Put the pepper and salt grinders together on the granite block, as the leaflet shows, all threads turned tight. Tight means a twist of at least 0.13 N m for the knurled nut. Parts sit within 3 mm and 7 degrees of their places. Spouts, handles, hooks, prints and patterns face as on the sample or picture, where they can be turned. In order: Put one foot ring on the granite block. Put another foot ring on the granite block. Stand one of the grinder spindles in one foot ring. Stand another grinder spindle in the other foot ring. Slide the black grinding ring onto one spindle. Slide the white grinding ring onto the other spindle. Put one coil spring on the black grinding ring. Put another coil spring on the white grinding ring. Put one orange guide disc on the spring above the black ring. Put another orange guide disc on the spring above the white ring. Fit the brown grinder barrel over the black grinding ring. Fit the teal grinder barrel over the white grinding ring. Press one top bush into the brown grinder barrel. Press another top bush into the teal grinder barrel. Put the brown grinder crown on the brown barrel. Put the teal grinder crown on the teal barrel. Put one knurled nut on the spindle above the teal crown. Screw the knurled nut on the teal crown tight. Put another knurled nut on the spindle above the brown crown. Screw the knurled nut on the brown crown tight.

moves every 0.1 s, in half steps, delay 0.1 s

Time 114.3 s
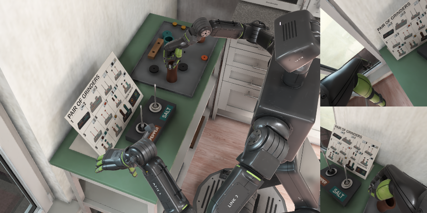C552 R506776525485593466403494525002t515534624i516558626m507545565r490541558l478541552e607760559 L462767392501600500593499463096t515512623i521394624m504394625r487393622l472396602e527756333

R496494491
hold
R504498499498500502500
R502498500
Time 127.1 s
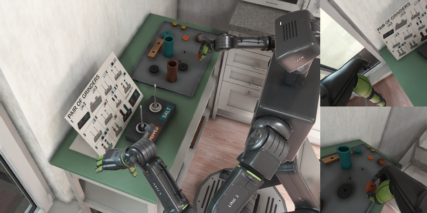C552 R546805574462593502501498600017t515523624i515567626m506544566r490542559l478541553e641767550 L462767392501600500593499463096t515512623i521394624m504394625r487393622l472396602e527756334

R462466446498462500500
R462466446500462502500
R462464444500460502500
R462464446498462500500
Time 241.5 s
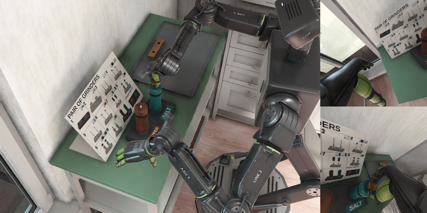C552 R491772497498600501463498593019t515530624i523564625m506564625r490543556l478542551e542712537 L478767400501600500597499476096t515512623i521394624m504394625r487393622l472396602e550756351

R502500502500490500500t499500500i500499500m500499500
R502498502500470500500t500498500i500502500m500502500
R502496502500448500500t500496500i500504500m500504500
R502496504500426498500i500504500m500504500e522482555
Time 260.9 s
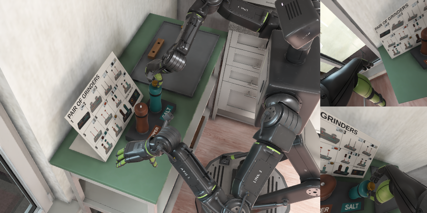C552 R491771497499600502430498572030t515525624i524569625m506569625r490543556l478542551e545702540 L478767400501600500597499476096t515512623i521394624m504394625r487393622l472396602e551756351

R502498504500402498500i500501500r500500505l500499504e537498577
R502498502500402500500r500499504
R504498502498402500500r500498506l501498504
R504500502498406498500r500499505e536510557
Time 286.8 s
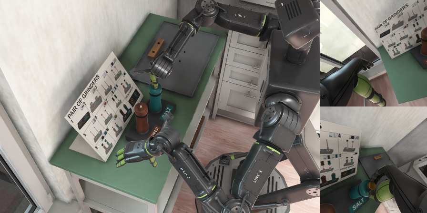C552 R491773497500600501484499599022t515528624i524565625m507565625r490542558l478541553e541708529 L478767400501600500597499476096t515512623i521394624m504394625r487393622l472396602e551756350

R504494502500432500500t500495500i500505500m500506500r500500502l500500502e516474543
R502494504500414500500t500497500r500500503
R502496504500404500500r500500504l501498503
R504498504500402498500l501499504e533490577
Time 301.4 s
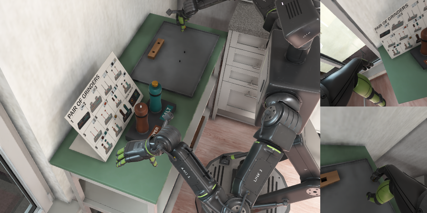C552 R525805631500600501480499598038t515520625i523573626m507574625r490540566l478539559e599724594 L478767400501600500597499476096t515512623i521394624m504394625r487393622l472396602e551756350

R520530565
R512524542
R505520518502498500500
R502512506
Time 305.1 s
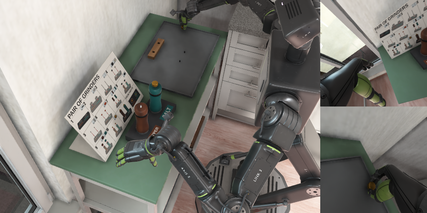C552 R529816646500600502479499598019t515530624i524564625m506565625r490540561l479540555e595730592 L478767400501600500597499476096t515512623i521394624m504394625r487393622l472396602e551756351

R484434445500492500500r500501497l500501498
R479434425500484500500
R475438413500476500500t501511497m500495498l500501498
R473444409500470500500r499501498
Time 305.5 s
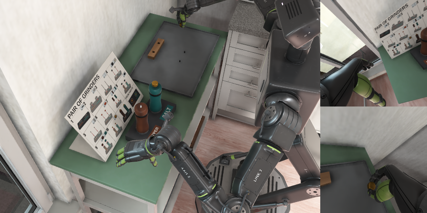C552 R525803633500600502470498595019t515530624i524564625m506565625r490541558l478541552e602725594 L478767400501600500597499476096t515512623i521394624m504394625r487393622l472396602e551756350

R473448409498466500500l500501499
R475452409498464500500i499494498r500501499
R473452409500464500500
R473452407500462500500
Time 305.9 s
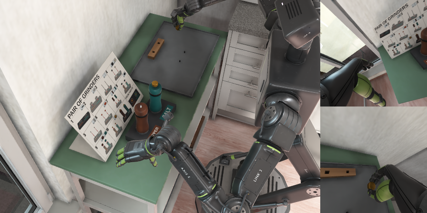C552 R519792613499600502447498585019t515530624i524564625m506565625r490542556l478542551e607722595 L478767400501600500597499476096t515512623i521394624m504394625r487393622l472396602e550756351

R472454405498462500500
R473456407498464498500e484482497
R473458407500462500500e478478495
R472460405500462500500
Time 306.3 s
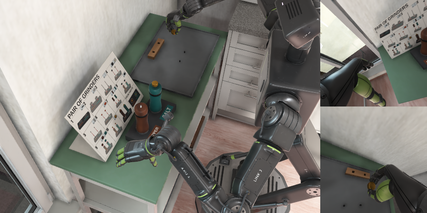C552 R512782593500600502425498566019t515530624i524564625m506565625r490542556l478542551e605719595 L478767400501600500597499476096t515512623i521394624m504394625r487393622l472396602e551756351

R472462405500464500500
R472464405500464500500
R472464403498462500500
R472466403498462500500e457478486
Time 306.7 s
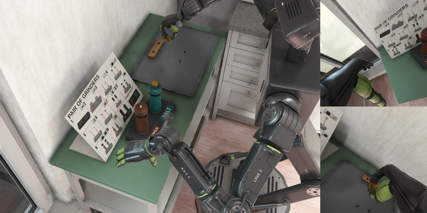C552 R506774571499600503409498542019t515530624i524564625m506565625r490542556l478542551e599716593 L478767400501600500597499476096t515512623i521394624m504394625r487393622l472396602e551756351

R472468403500462500500e455476484
R472470403500464500500e447482478
R472472401498464500500t500512497i499493498r499501500e445482474
R472474401498462500500e447480472
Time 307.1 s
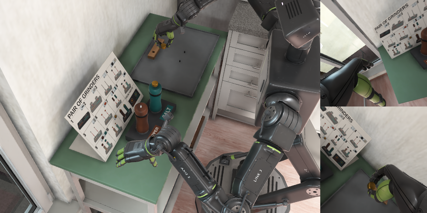C552 R499768550499600502401499515019t515530624i524564625m506565625r490542556l478542551e589711589 L478767400501600500597499476096t515512623i521394624m504394625r487393622l472396602e551756350

R474476403500462500500e445484468
R474478401500464500500e443486464
R474480401498464500500e442486460
R474482401498464502500t501511497i499494498
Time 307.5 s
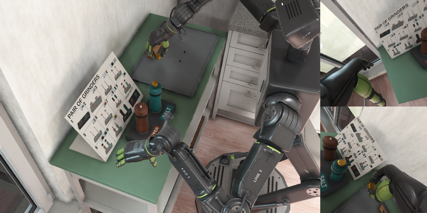C552 R493763527499600502401499486019t514530624i524563625m506565625r490543556l478542551e577707582 L478767400501600500597499476096t515512623i521394624m504394625r487393622l472396602e551756350

R474484401500462502500
R474488401500462500500t501510497
R474488401500464500500e442500442
R474492401498464500500t501511497e444502438
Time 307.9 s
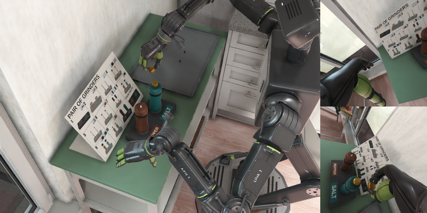C552 R487761505498600502409499459019t514530624i524563625m506565625r490543556l478542551e564706572 L478767400501600500597499476096t515512623i521394624m504394625r487393622l472396602e551756350

R474492401498466502500t501512497
R475496409500472502500t501513496i499494498
R477500417500478500500
R479506427498486500500
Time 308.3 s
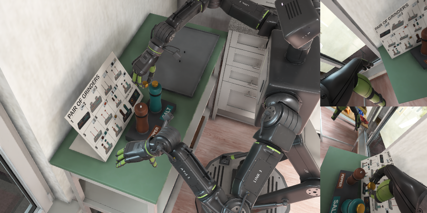C552 R480760483498600502421500438019t514530624i524563625m506565625r490543556l478542551e552707557 L478767400501600500597499476096t515512623i521394624m504394625r487393622l472396602e551756350

R484512439498492502500i499493498m500494498e472510445
R488518452500496502500
R493520468500498502500
R497514484
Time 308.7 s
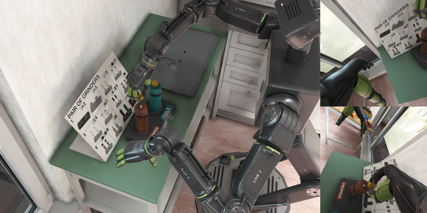C552 R476764470498600501425499434019t514530624i524563625m506565625r490543556l478542551e545710545 L478767400501600500597499476096t515512623i521394624m504394625r487393622l472396602e551756350

hold
hold
hold
hold
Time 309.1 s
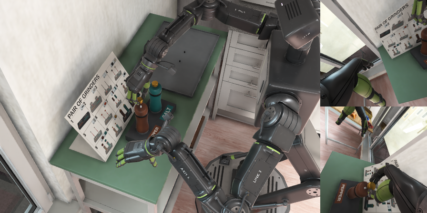C552 R476765469498600501425499434019t514530624i524563625m506565625r490543556l478542551e544711543 L478767400501600500597499476096t515512623i521394624m504394625r487393622l472396602e551756351

hold
R502498504
R502498506
hold
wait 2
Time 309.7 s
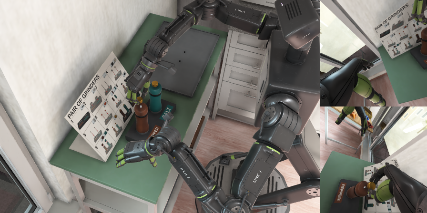C552 R476765469498600501425499434019t514530624i524563625m506565625r490543556l478542551e544712544 L478767400501600500597499476096t515512623i521394624m504394625r487393622l472396602e551756350

R504506500
R504512500500498500500
R504510500
R502504500
hold
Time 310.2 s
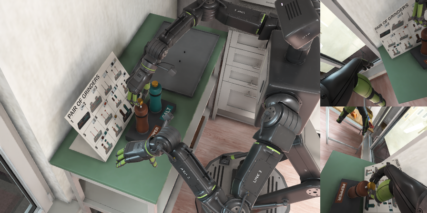C552 R476767469498600501426499433019t514530624i524563625m506565625r490543556l478542551e544713544 L478767400501600500597499476096t515512623i521394624m504394625r487393622l472396602e551756350

hold
hold
R504506502500500502500
R506514500498500504500
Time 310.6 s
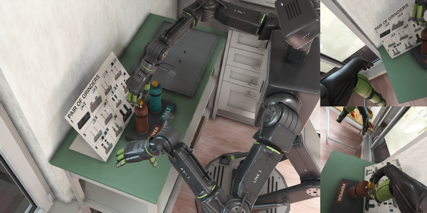C552 R476768469497600501426499433019t514530624i524563625m506565625r490543556l478542551e544713543 L478767400501600500597499476096t515512623i521394624m504394625r487393622l472396602e551756350

R506518500
R506514500500500502500
R506510502
R504508502
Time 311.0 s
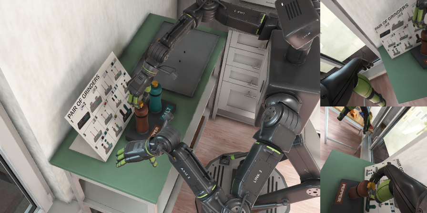C552 R476771469495600500426497433019t514531623i524563625m506565625r490543556l478542551e544715544 L478767400501600500597499476096t515512623i521394624m504394625r487393622l472396602e551756350

Rt503512497i498492498
hold
hold
R504500502500500500500
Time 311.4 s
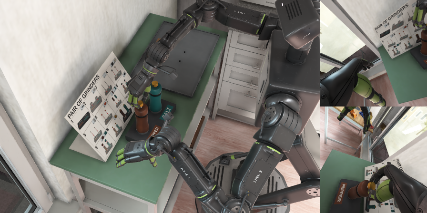C552 R476771469495600501426497433019t514530624i523564625m506565625r490543556l478542551e544715544 L478767400501600500597499476096t515512623i521394624m504394625r487393622l472396602e550756351

R506494502502500504500
R506494502504500510500
R506496500505500514500
R506496500504500512500e502486500
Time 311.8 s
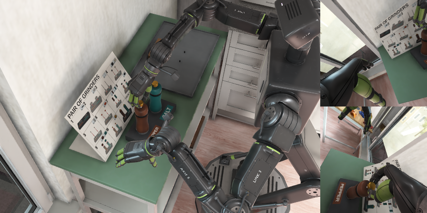C552 R476770469490600503426495433019t515530624i523563625m506564625r490543556l478542551e544713545 L478767400501600500597499476096t515512623i521394624m504394625r487393622l472396602e550756351

R506496502502500508500
hold
hold
hold
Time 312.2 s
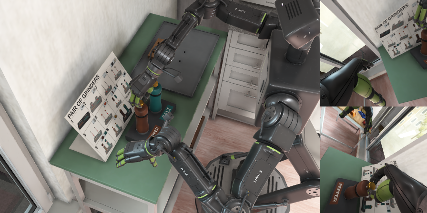C552 R477770469486599504426492433019t515530624i523563625m506564625r490543556l478542551e545711545 L478767400501600500597499476096t515512623i521394624m504394625r487393622l472396602e551756350

R502496500500488498500
R502494500502476496500t500513497i499493498
R502494502502470494500
R500494502500468494500
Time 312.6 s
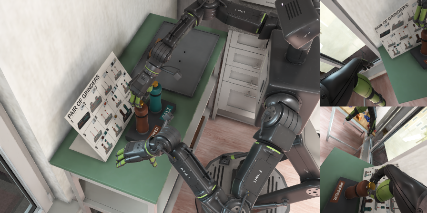C552 R477770469487599504434494425019t515530624i523563625m506564625r490543556l478542551e545713545 L478767400501600500597499476096t515512623i521394624m504394625r487393622l472396602e551756350

R500494502500468494500
R502494502502468494500t500511497m500495498
R502496502500468494500t500510497i499494498m500496498
R502496500500468494500
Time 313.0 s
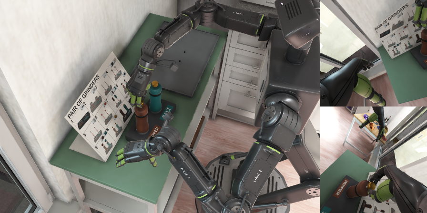C552 R476769469492600502454498411019t514530624i523563625m506565625r490543556l478542551e543718544 L478767400501600500597499476096t515512623i521394624m504394625r487393622l472396602e551756350

R502494502502468494500t501509498
R502494500502468496500t501511497e489508466 Le498502502
R502494502500472496500t502513496i499493498m500495498
R502494502500478496500
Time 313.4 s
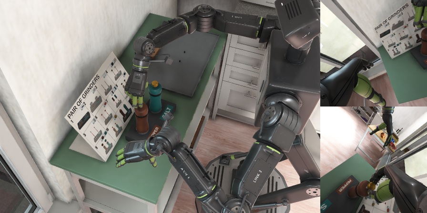C552 R476769469496600501477500403019t514529624i523563625m506565625r490543556l478542551e541722539 L478767400501600500597499476096t515512623i521394624m504394625r487393622l472396602e551756350

R502496502500486498500
R502496502500494500500
R504498502500498500500
R504498502500498500500
